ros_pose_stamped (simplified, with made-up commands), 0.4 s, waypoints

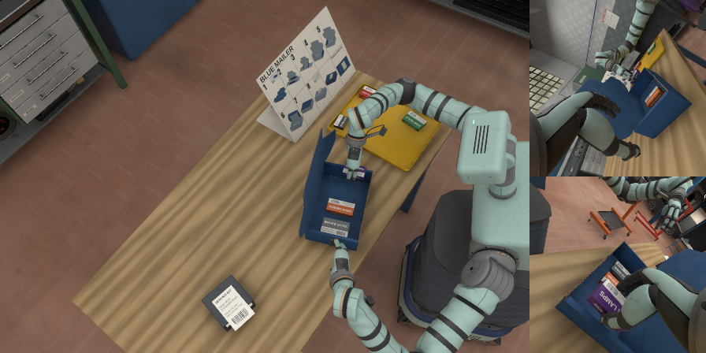R 518 -71 113, -2 -10 -100, 6 99 -10, 35, tips 13 15 104, 17 62 105, 3 62 106. L 529 260 183, 35 -31 -89, -10 93 -36, 60, tips 13 -3 105, 18 -76 105, 3 -76 105. Base. Camera 497 679 1423, 20 -45 -87, -96 -25 -10
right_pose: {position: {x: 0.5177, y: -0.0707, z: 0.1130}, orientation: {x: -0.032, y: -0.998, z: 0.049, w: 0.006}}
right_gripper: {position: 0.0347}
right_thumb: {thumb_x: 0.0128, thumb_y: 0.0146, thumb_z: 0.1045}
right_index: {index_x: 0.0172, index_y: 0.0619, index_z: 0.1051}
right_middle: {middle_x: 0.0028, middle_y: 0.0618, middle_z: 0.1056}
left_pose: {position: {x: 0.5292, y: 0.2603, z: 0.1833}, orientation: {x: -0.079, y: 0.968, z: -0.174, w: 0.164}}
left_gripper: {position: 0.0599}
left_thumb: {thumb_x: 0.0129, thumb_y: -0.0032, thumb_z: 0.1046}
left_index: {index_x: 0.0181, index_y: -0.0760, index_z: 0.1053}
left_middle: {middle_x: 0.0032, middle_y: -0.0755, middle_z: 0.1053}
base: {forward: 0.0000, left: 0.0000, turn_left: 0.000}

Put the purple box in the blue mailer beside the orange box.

right_pose: {position: {x: 0.5372, y: -0.0317, z: 0.1098}, orientation: {x: -0.024, y: -0.999, z: 0.045, w: 0.001}}
right_gripper: {position: 0.0197}
right_thumb: {thumb_x: 0.0128, thumb_y: 0.0316, thumb_z: 0.1015}
right_index: {index_x: 0.0170, index_y: 0.0516, index_z: 0.1031}
right_middle: {middle_x: 0.0033, middle_y: 0.0548, middle_z: 0.1032}
left_pose: {position: {x: 0.5293, y: 0.2606, z: 0.1833}, orientation: {x: -0.079, y: 0.968, z: -0.175, w: 0.164}}
left_gripper: {position: 0.0605}
left_thumb: {thumb_x: 0.0121, thumb_y: -0.0035, thumb_z: 0.1045}
left_index: {index_x: 0.0181, index_y: -0.0756, index_z: 0.1053}
left_middle: {middle_x: 0.0032, middle_y: -0.0758, middle_z: 0.1053}
